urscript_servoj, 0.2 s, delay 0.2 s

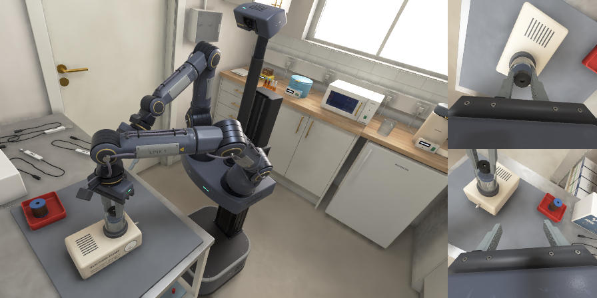R joints -74 30 -59 109 23 17 134, 523 -31 204, 66 25 -71, 60 -74 31, 79. L joints -8 49 13 51 -29 88 -131, 608 137 169, 0 0 -100, 48 -88 0, 31. Torso joints 491. Base. Camera 750 635 755, -62 -56 -55, -75 64 18
servoj([-1.2831, 0.5191, -1.0227, 1.8993, 0.4079, 0.2958, 2.3322]) # right
rq_move(73) # right
servoj([-0.1403, 0.8538, 0.2354, 0.8822, -0.5139, 1.5358, -2.2891]) # left
rq_move(184) # left
set_torso([0.491])
set_base([0.000, 0.000, 0.0000])

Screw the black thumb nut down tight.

servoj([-1.2840, 0.5189, -1.0234, 1.8998, 0.4077, 0.2955, 2.3325]) # right
servoj([-0.1233, 0.8557, 0.2742, 0.8866, -0.5408, 1.5397, -2.5157]) # left
rq_move(149) # left
set_base([0.000, 0.000, -0.0002])
